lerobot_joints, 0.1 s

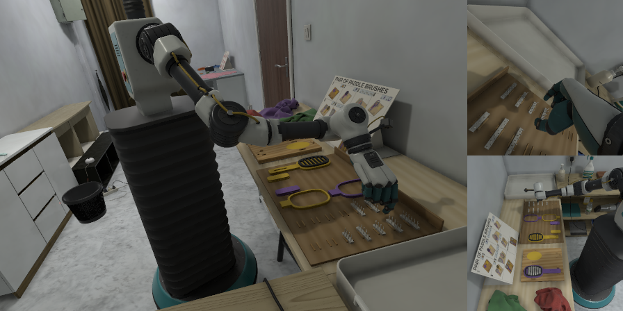R joints 7 49 67 12 -81 92, 326 -697 88, 0 1 -100, -23 -97 -1, 28, tips 15 17 124, 15 76 125, 6 43 74, -10 40 66, -21 39 59. Torso joints 413. Base. Camera -206 -1027 525, 38 82 -42, 87 -48 -14
{"j1.pos": 7.1, "j2.pos": 48.9, "j3.pos": 67.2, "j4.pos": 11.8, "j5.pos": -81.0, "j6.pos": 92.1, "grip.pos": 29, "thumb_x.pos": 15.1, "thumb_y.pos": 17.0, "thumb_z.pos": 124.3, "index_x.pos": 15.1, "index_y.pos": 76.3, "index_z.pos": 125.2, "middle_x.pos": 6.1, "middle_y.pos": 43.4, "middle_z.pos": 74.3, "ring_x.pos": -9.8, "ring_y.pos": 39.9, "ring_z.pos": 66.4, "little_x.pos": -21.2, "little_y.pos": 38.9, "little_z.pos": 59.5, "t1.pos": 413.2, "forward.pos": 0.0, "left.pos": 0.0, "turn_left.pos": 0.0}

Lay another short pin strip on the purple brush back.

{"j1.pos": 12.3, "j2.pos": 45.6, "j3.pos": 56.9, "j4.pos": 7.4, "j5.pos": -77.2, "j6.pos": 92.9, "grip.pos": 29, "thumb_x.pos": 15.2, "thumb_y.pos": 16.7, "thumb_z.pos": 124.4, "index_x.pos": 15.3, "index_y.pos": 76.6, "index_z.pos": 125.4, "middle_x.pos": 6.0, "middle_y.pos": 43.4, "middle_z.pos": 74.5, "ring_x.pos": -9.8, "ring_y.pos": 39.9, "ring_z.pos": 66.5, "little_x.pos": -20.9, "little_y.pos": 38.9, "little_z.pos": 59.5, "t1.pos": 413.2, "forward.pos": 0.0, "left.pos": 0.1, "turn_left.pos": 0.0}
